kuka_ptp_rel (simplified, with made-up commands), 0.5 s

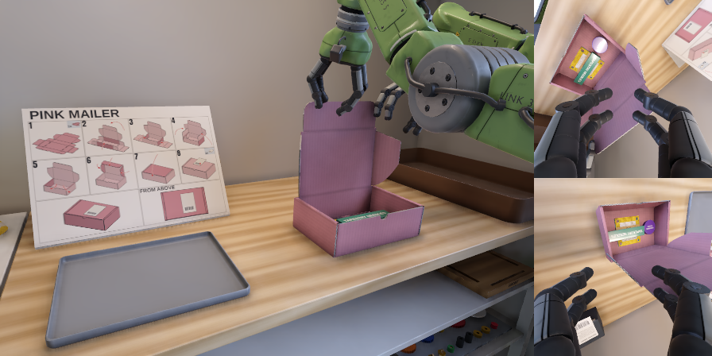R joints 1 33 65 14 77 -138 -25, 643 -107 248, 4 39 -92, 9 92 39, 82, tips 18 -49 147, 18 48 147, -18 55 146, -18 -49 147. L joints -7 9 78 48 63 -149 -70, 606 122 299, 36 -8 -93, 72 66 23, 30, tips 19 23 146, 18 -23 147, -18 -23 147, -18 23 147. Torso joints 676. Base. Camera 7 548 353, 87 -40 -29, -41 -91 3

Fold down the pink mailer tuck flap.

R: PTP_REL {A1 5.40, A2 8.87, A3 -9.12, A4 -3.09, A5 10.13, A6 -2.08, A7 1.65}
R: GRIP(84.3)
R: SET_middle({middle_x 0.0, middle_y -7.4, middle_z 0.4})
L: PTP_REL {A1 -9.08, A2 12.38, A3 -9.48, A4 -2.59, A5 -13.04, A6 5.01, A7 -32.42}
L: GRIP(30.1)
SET_torso({t1 -4.3})
